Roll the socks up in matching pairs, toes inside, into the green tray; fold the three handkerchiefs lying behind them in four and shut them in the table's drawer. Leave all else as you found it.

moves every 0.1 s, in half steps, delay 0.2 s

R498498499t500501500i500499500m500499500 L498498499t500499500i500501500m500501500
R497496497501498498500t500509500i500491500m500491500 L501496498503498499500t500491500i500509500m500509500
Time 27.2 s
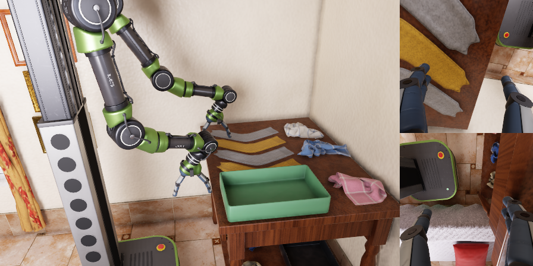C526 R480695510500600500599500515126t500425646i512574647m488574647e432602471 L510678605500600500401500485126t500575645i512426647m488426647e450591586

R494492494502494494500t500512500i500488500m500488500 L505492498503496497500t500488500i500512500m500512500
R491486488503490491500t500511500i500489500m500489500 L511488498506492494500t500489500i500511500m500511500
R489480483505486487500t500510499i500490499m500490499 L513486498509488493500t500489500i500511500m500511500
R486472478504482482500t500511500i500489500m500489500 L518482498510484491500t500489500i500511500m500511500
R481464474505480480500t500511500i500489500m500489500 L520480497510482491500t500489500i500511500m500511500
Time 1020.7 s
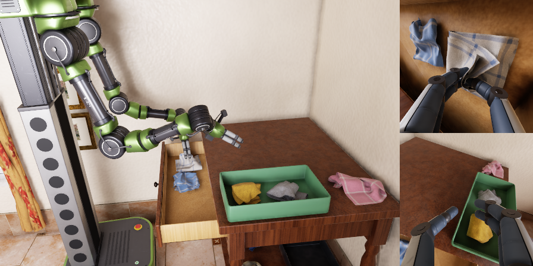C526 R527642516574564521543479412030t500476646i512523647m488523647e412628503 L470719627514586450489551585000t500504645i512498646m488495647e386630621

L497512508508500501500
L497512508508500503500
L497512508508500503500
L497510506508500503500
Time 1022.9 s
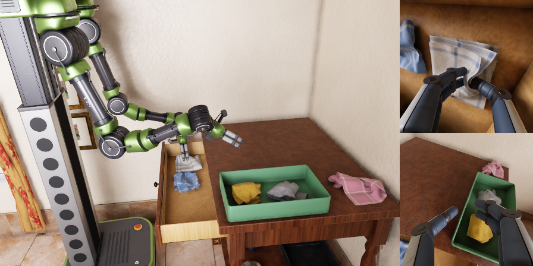C526 R527642516574564521543479412030t500476646i512523647m488523647e412628503 L466724631511593466487535593001t500510645i512491646m488491646e385630620

L499488508520500503500i500498500m500498500
L497486506518500503500
L497484504514498502500
L497484504512498502500
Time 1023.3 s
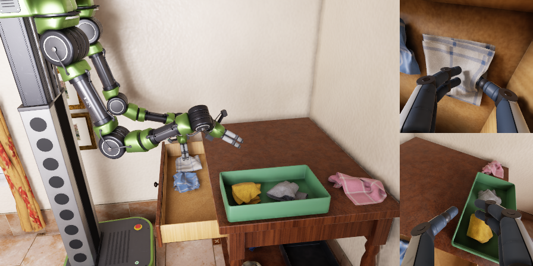C526 R527642516574564521543479412030t500476646i512523647m488523647e412628503 L466723633509597475486526596018t500518646i512483647m488483646e385630619

L497482504510498501500
L497484504508500501500
L498484502506500501500
L498484502506500501500
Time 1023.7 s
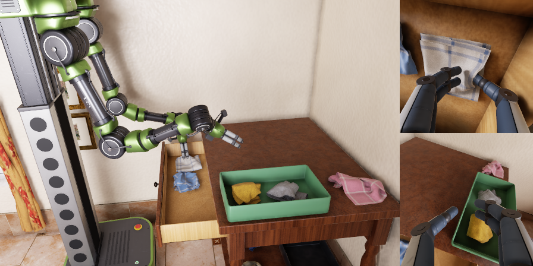C526 R527642516574564521543479412030t500476646i512523647m488523647e412628503 L466721634508598483485518597018t500519646i512483647m488483646e384630618

L498482502
L498482502504500501500
L498484502
L498484502
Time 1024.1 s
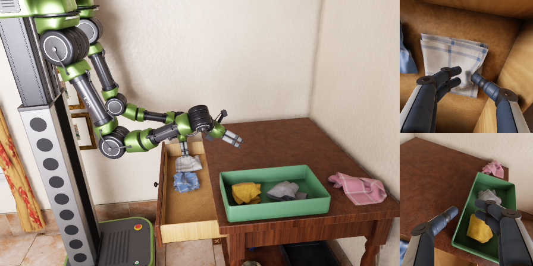C526 R527642516574564521543479412030t500476646i512523647m488523647e412628503 L466719634508599486484515598018t500519646i512483647m488483646e383631618

L498484502
L498482502
L500482502
L498482502
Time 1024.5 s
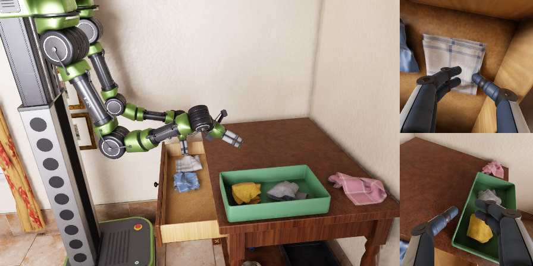C526 R527642516574564521543479412030t500476646i512523647m488523647e412628503 L466716634508599487485514598018t500519646i512483647m488483646e382631618

L498484502i500499500m500499500
L498482502
L500484502
L500482502
